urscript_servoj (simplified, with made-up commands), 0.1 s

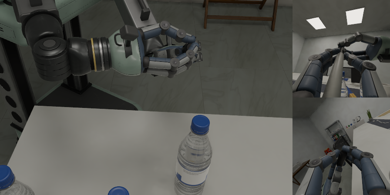R joints 36 87 88 91 -79 25, 640 -299 302, 73 68 0, 60 -64 -48, 7, tips 0 -11 146, 12 10 147, -12 17 147. L joints -35 67 169 -10 65 102, 623 -274 266, 52 -55 66, -73 -68 0, 8, tips 0 14 145, 12 -11 146, -12 -12 147. Torso joints 587. Camera 830 -766 624, -38 63 -68, 85 52 1
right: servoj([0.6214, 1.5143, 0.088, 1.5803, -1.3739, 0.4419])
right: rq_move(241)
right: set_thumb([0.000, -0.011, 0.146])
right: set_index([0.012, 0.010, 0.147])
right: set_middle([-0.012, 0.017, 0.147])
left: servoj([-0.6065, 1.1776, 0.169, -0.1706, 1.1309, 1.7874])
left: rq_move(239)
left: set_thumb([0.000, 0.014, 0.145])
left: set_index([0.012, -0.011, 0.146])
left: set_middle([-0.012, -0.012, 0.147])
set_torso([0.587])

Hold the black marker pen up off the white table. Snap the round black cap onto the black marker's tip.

right: servoj([0.6199, 1.5049, 0.083, 1.5800, -1.3746, 0.4338])
right: rq_move(255)
right: set_thumb([0.000, -0.011, 0.145])
right: set_index([0.012, 0.010, 0.146])
right: set_middle([-0.012, 0.016, 0.147])
left: servoj([-0.6067, 1.1801, 0.169, -0.1697, 1.1287, 1.7874])
left: rq_move(255)
left: set_thumb([0.000, 0.005, 0.142])
left: set_index([0.012, -0.007, 0.145])
left: set_middle([-0.012, -0.003, 0.143])
